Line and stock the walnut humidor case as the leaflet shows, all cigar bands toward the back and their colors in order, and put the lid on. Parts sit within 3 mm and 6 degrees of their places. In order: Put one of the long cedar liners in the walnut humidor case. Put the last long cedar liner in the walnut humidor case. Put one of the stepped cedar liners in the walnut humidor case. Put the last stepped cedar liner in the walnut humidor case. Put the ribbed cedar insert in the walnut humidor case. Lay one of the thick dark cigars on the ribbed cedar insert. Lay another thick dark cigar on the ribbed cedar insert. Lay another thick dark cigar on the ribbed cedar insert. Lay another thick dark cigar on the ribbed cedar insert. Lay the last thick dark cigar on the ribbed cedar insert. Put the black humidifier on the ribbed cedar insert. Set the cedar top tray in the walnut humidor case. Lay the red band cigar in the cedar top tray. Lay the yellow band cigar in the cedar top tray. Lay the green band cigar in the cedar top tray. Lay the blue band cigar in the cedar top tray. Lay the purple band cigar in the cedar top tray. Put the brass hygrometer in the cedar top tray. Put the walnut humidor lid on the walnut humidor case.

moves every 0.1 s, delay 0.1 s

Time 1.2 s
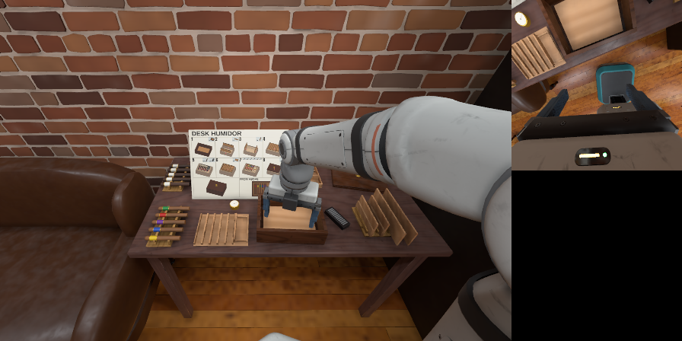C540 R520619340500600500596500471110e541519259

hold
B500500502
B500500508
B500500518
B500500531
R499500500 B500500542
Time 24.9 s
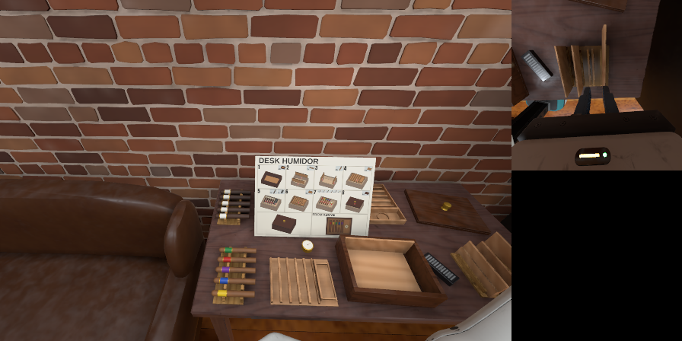C540 R698638327500600500600500501022e617561285

R504499499500501499500
R501499500
hold
R500500500500500500500
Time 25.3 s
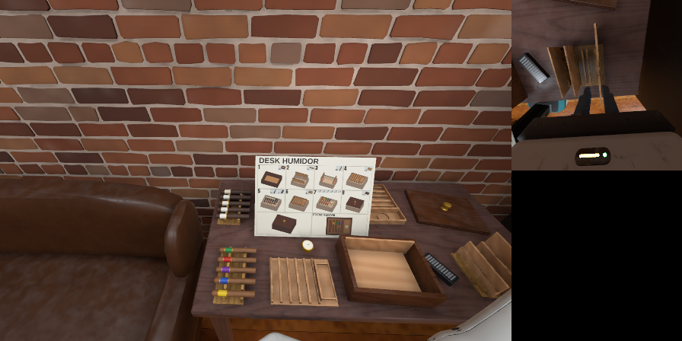C540 R701638326500600500600500498022e619563285

hold
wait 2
R501509503
R503520506
R504530508
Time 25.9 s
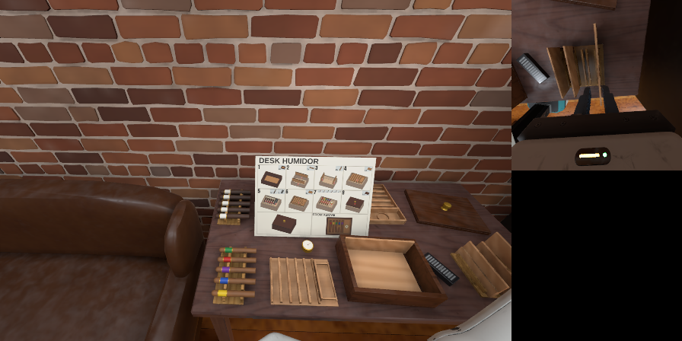C540 R701639327500600500600500498022e620564285

R504534507
R503531504500501500500
R501525501
R500518500
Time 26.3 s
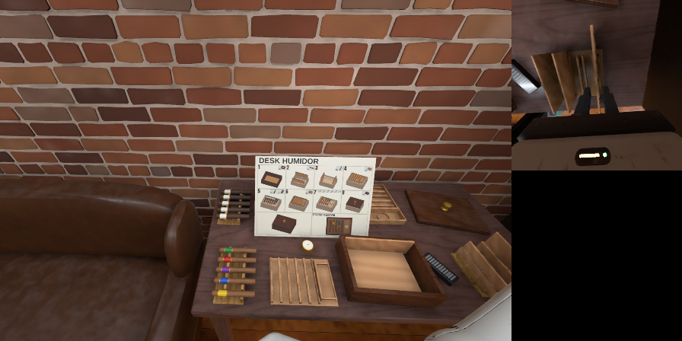C540 R702653329500600500600500497022e623571288

R500514500
R500508500
hold
hold
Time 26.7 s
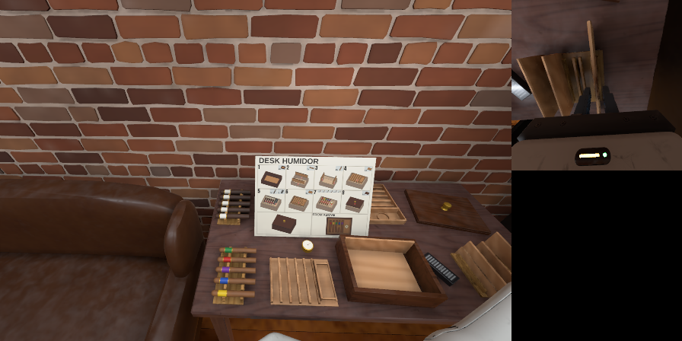C540 R702659330500600500600500497022e624573288

R500499500500500500478
hold
hold
hold
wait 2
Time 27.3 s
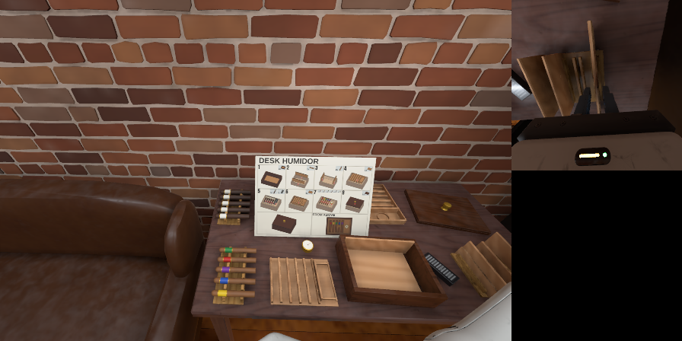C540 R702659330500600500600500497022e624573288

hold
hold
hold
hold
R500490500
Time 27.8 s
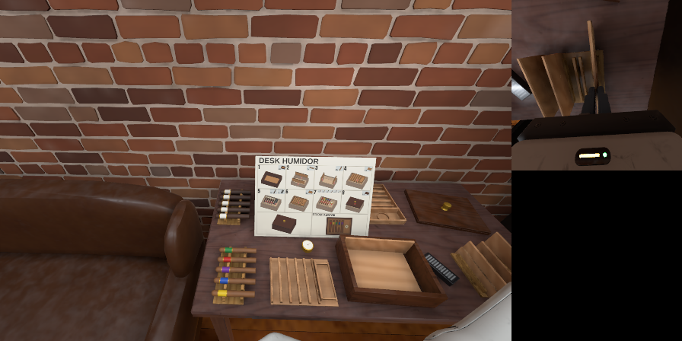C540 R702659330500600500600500497005e624573288

R500479500
R500467499
R499461499
R495461499500502500500
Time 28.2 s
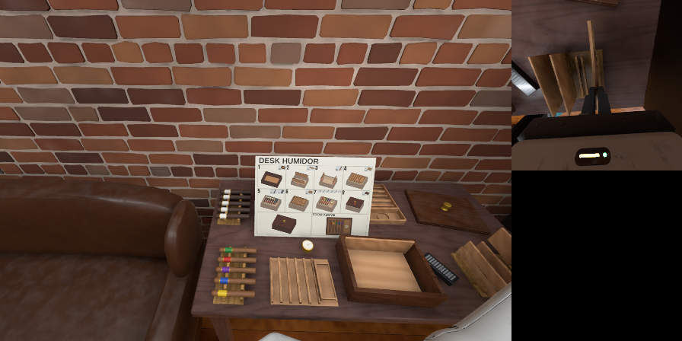C540 R703651329500600500600500497005e623570288

R489466498500505500500
R478477497500509500500
R469487495500513500500
R458495493500518500500
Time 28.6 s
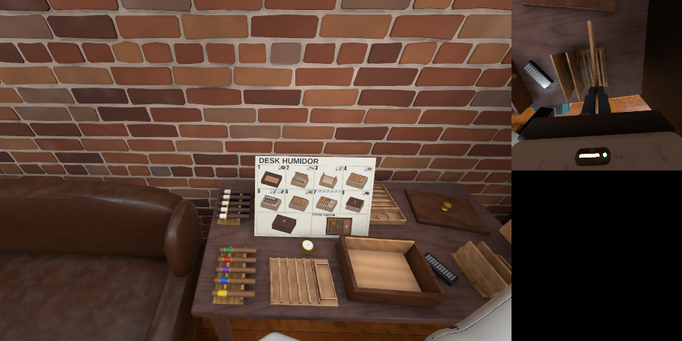C540 R697637329500600500599500489005e617561286

R451499492500521501500
R448501492500523501500
R448501492500523500500
R448501492500523500500
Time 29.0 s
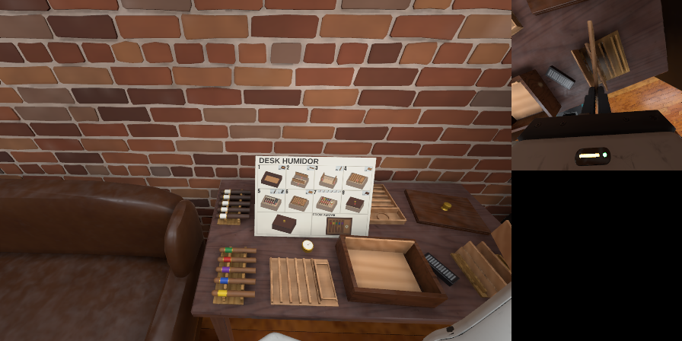C540 R678636325500600500592500460005e603544281

R447501491500523501500
R448502491500522501500
R448502492500522501500
R448501492500523501500
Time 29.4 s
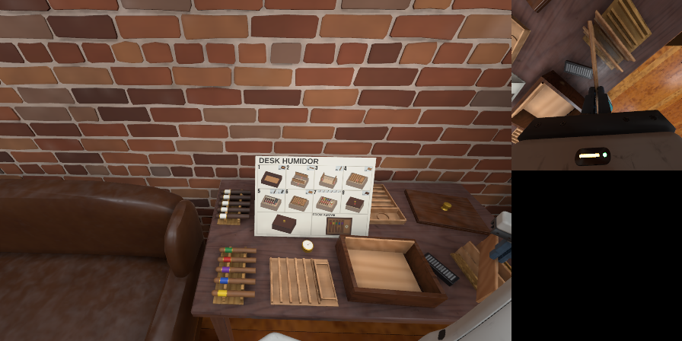C540 R655637322500600500573500431005e587532276

R448501492500523501500
R448502492500523500500
R448502492500523500500
R448501491500523501500
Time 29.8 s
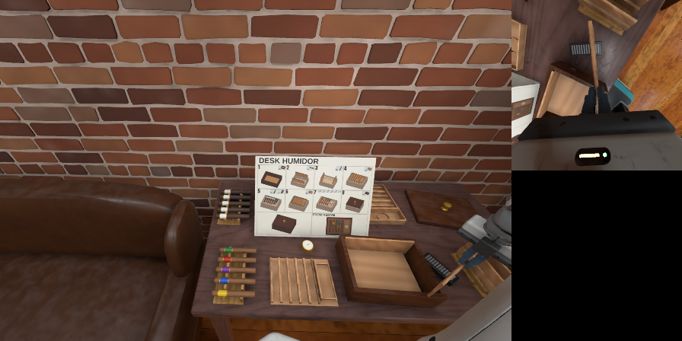C540 R632638318500600500545500411005e573525271

R449501491500522501500
R450502492500521501500
R454502493500520501500
R464501495500516501500
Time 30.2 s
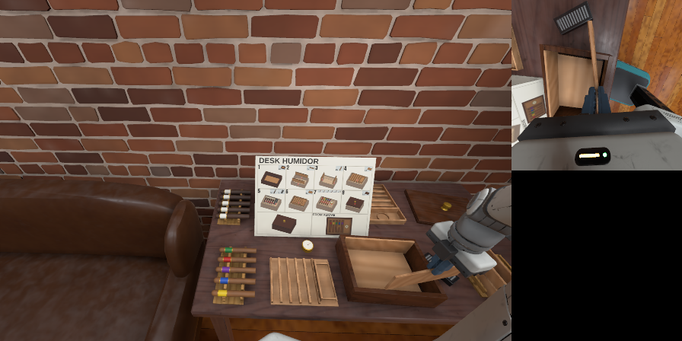C540 R610639315500600500513500401005e559520264

R475500496500512500500
R485500498500507500500
R491500499500504501500
hold
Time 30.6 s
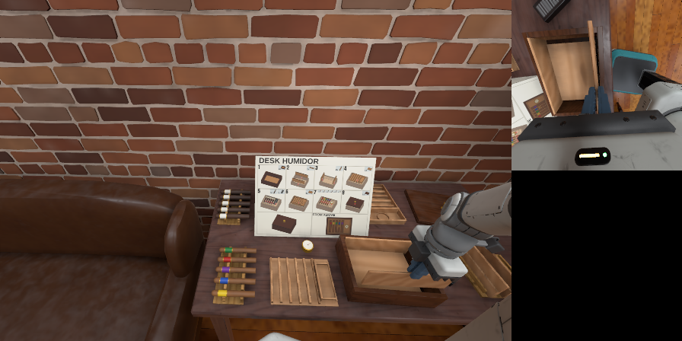C540 R598639313500600500494501400005e553519259

hold
hold
hold
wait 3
R501501499500500503500
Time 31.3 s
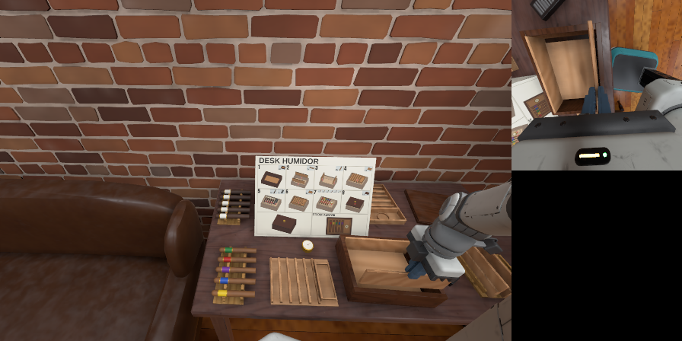C540 R597639313499600500492500400005e552519259

R502503499500500505500
R503505500500500504500
R502506500499500501500
R501507500
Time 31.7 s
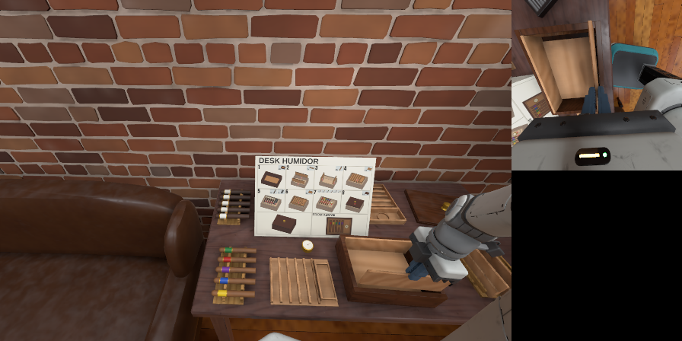C540 R598641312494600500492500400005e555519261

R501507500
R501507500499500499500
R499508500499500498500
R498511501499499497500
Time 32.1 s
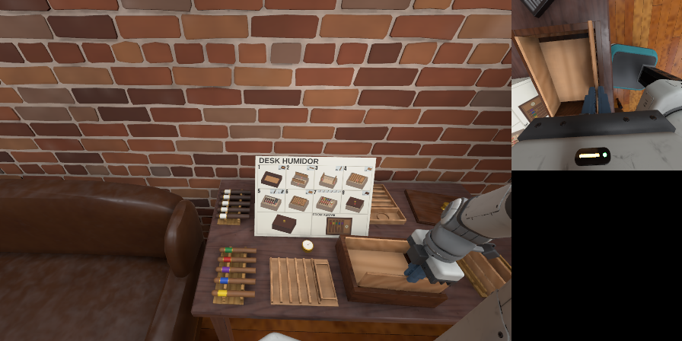C540 R598644312495600499492498400005e557520263

R498513500499500497500
R498516500498500498500
R499517500498500499500
R500515499
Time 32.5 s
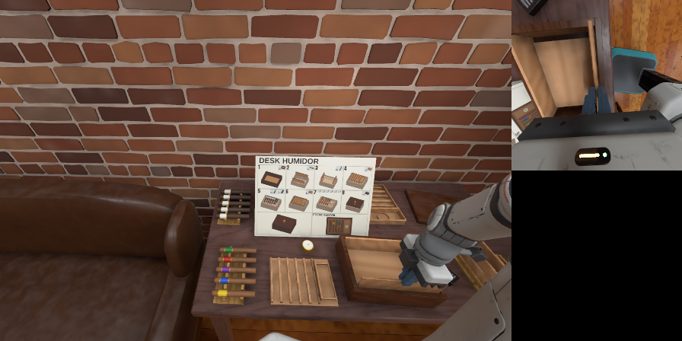C540 R597651313499600496492496400005e559521267

R500512498
R499509498
R500508499
R500507499
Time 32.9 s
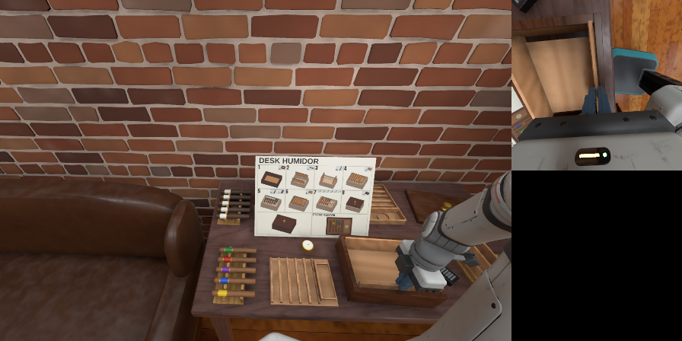C540 R597656312499600496492496400005e562522271

R500506499501500500500
R500504499502500500500
R500503498502500499500
R500502499
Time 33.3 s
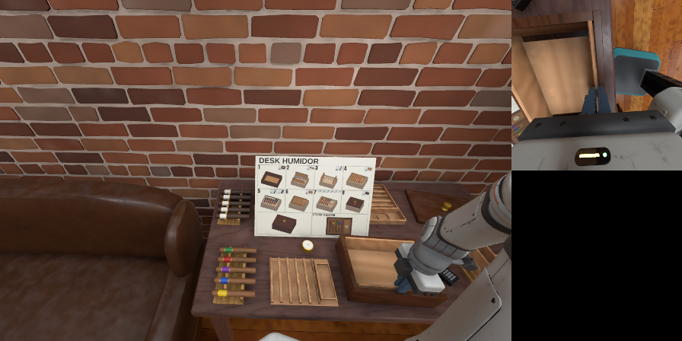C540 R597658312499600498492498400005e564523272

R499501499501500500500
R500500500
R500500500
R500500500500500500510
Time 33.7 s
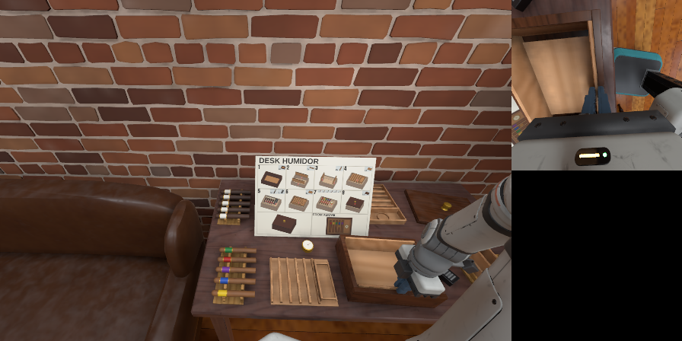C540 R597658311500600499492499400005e564523272

R500500500500500500509
hold
hold
hold
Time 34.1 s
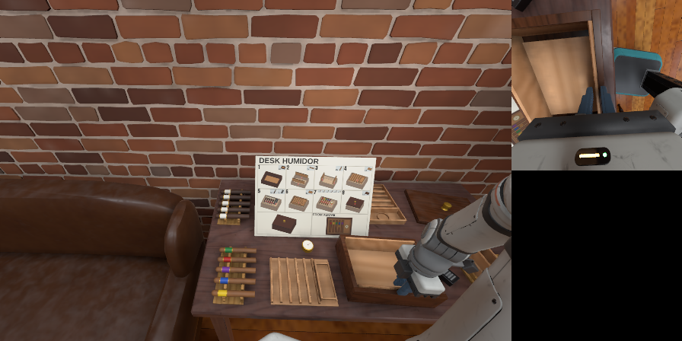C540 R597659311500600499492499400014e564523272

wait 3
R500489500
R500478500500499500500
R503474501500497500500
R509477503500495500508
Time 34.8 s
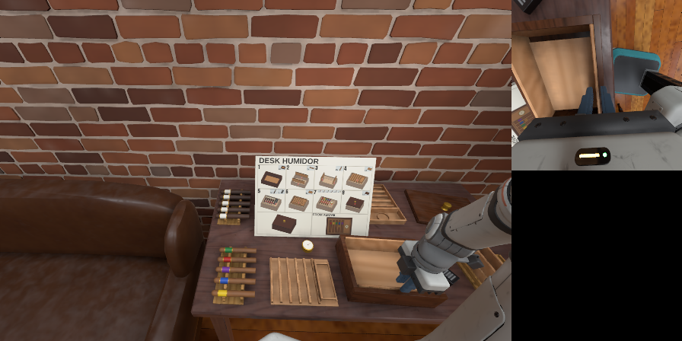C540 R597652312500600499493499400014e561521268

R520484507500489500500
R529491509500483500500
R539496512499477500500
R545498515500472500500
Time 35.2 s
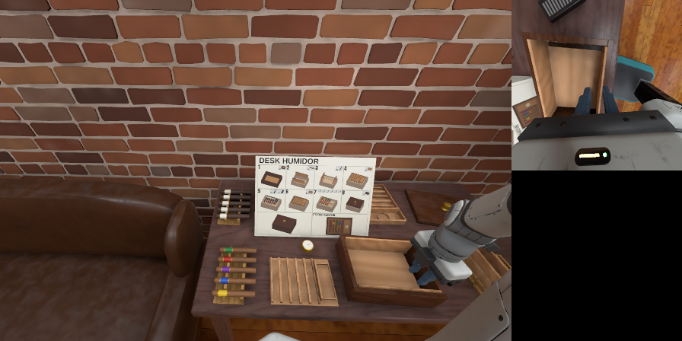C540 R607646315500600500513500401022e561521267

R548499516500471500500
R549498516500471500500
R549498516500470500500
R549498516500470500500
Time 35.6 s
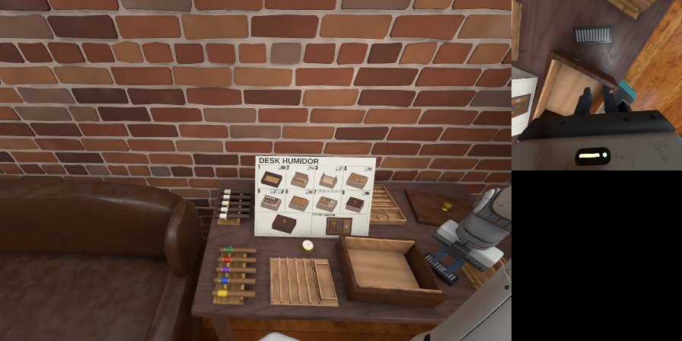C540 R628645322499600499554500416022e573526274

R548498516500471500500
R548498516501471499500
R548498516501470499500
R548498515500471500500
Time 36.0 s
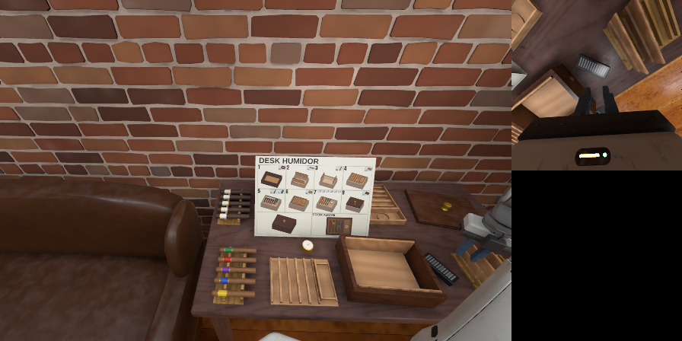C540 R649645329500600500585500448022e586533281

R546498515500472500500
R542498514501474500500
R532498510501480499500
R522499507500487499500
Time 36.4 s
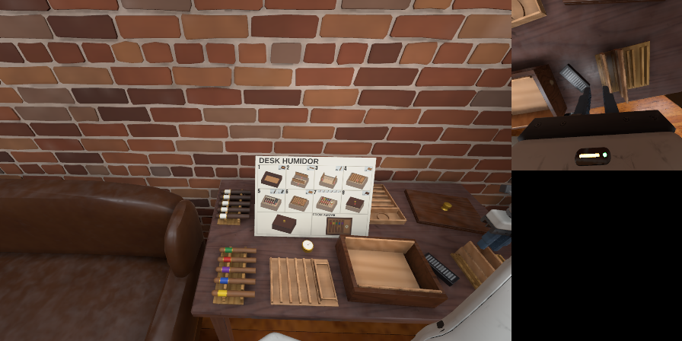C540 R668644335499600500599501486022e599543286

R514499505500492499500
R508500503500495500500
R503500501
R501500500
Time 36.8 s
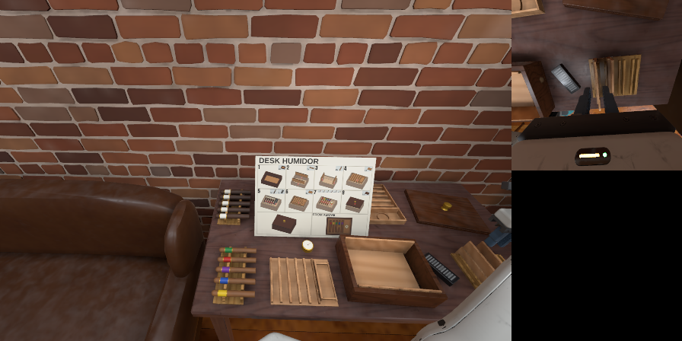C540 R673644337499600500600501497022e603548288

hold
hold
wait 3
R499507494
R499514488
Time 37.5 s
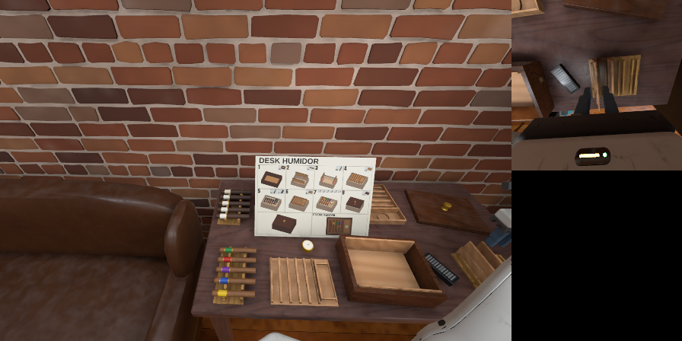C540 R674644337500600500600500497022e603548288

R499519485
R500521486
R500521491
R500519496
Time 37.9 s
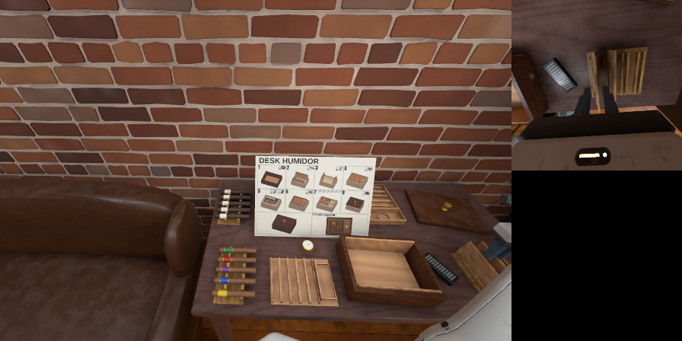C540 R673653331500600500600500497022e605548287

R500516499
R500512499
R499507499
hold
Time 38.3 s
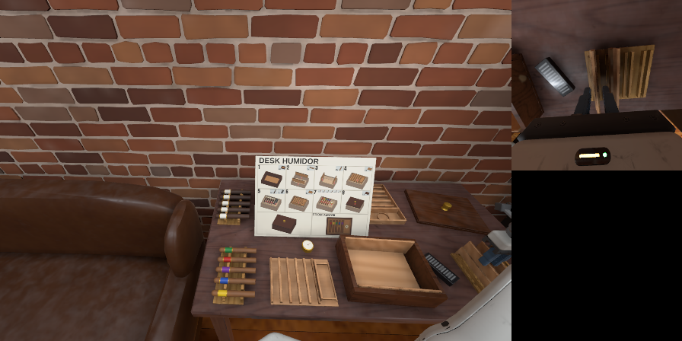C540 R673659330500600500600500497022e607551287

hold
R500499500500500499478
hold
hold
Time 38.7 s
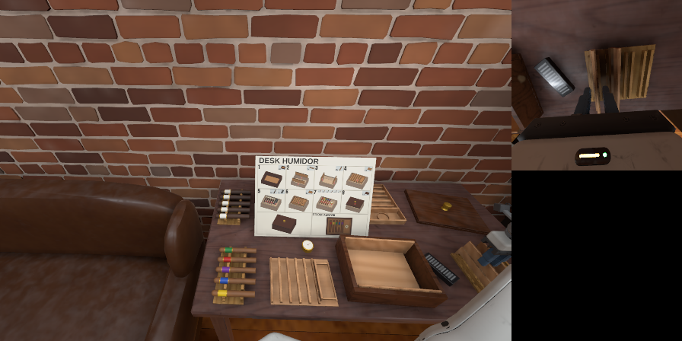C540 R673659330500600500600500497022e607551287

hold
hold
hold
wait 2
R500490500
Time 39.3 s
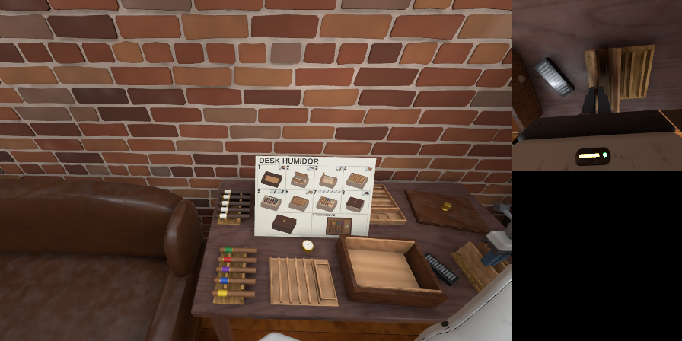C540 R673659330501600500600499497005e607551287

R500479500
R500467500
R499461500
R495461499
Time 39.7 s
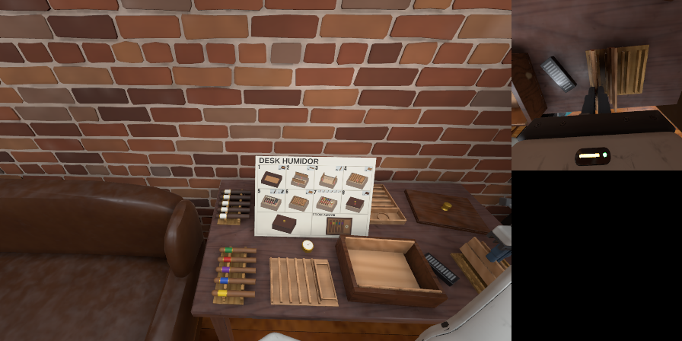C540 R673651330501600500600499497005e604547286

R489466499
R478476498
R468486497500501501500
R458494496
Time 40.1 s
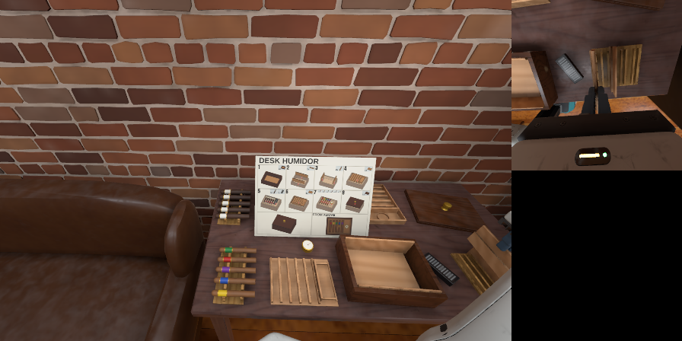C540 R668637330501600500600499497005e597540282

R451499496500502500500
R448500495
R448500495500501500500
R450501495
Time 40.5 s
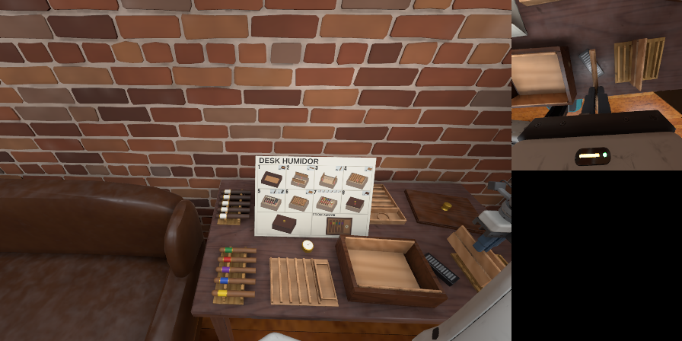C540 R648636328501600500600499495005e583531278

R453501496500501501500
R463500497
R475500497500501500500
R485500498
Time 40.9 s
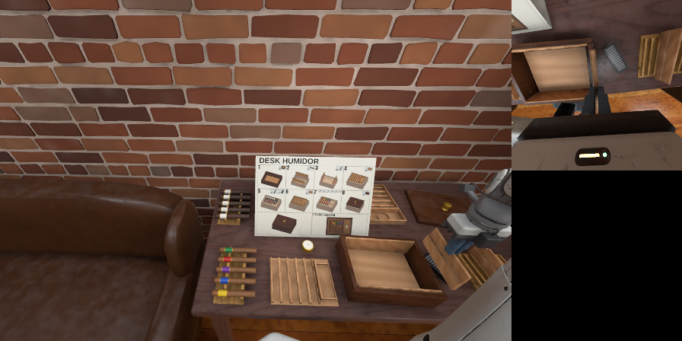C540 R628636326501600500600499493005e572525273

R491500499
hold
hold
hold
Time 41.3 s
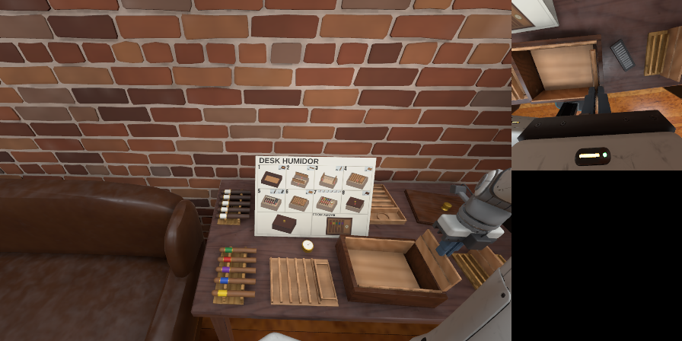C540 R624636325501600500600499493005e569524272

hold
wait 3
R501502504497500500500
R501504508495500500500
R501506509495500500500
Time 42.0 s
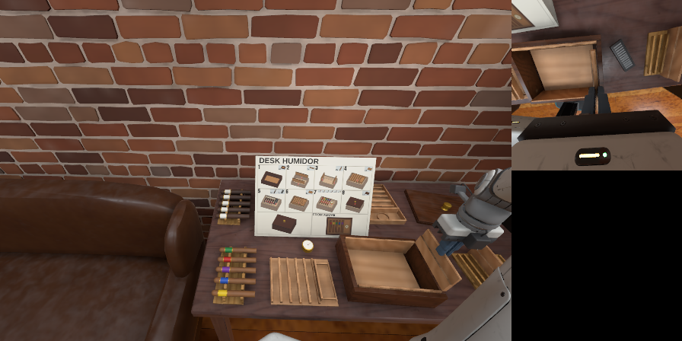C540 R624636326501600498600499493005e569524273

R501505507496500500500
R500505504
R500506502499500500500
R500507501
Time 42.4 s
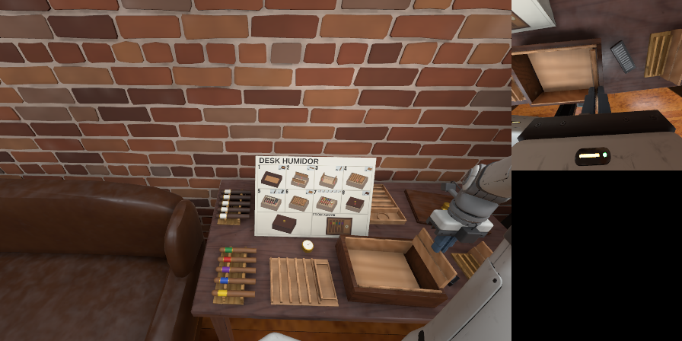C540 R624639329501600492600499493005e572527278

R500507501
R500507500502500499500
R500508498504500499500
R499510497505500498500
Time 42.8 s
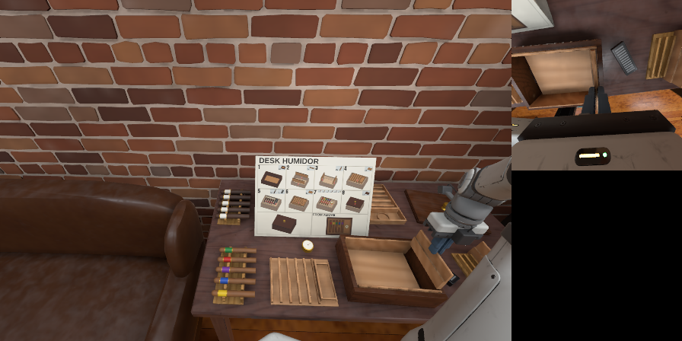C540 R624642329501600493600498493005e573527279

R499514497504500498500
R500517498503500499500
R501520499502500499500
R501518500
